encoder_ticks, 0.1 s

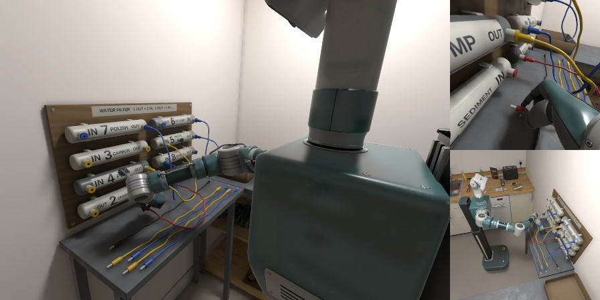R joints 76 16 -97 70 36 -92 153, 694 -88 46, 48 4 -88, 15 -99 4, 2, tips 16 34 125, 16 58 126, 7 45 64, -10 43 57, -22 42 52. Torso joints 692. Base. Camera 6 312 505, 58 -77 -27, -79 -61 5
2915,2228,943,2848,2456,1001,3785,2,16,34,125,16,58,126,7,45,64,-10,43,57,-22,42,52,692,0,0,2048

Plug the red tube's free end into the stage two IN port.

2921,2213,926,2858,2436,958,3796,1,17,45,122,17,48,123,7,45,63,-10,43,56,-22,41,52,692,0,0,2048
